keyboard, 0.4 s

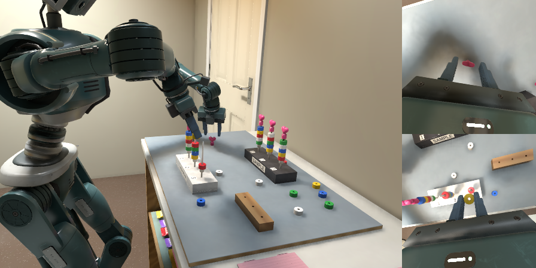R -9 265 825, 40 91 13, 30 1 -95, 23. L 59 388 1216, 8 93 37, 97 1 -22, 49. Base. Camera 460, 1 31 95, 100 -2 0

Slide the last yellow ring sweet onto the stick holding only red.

R> d10 f2 w1 x4
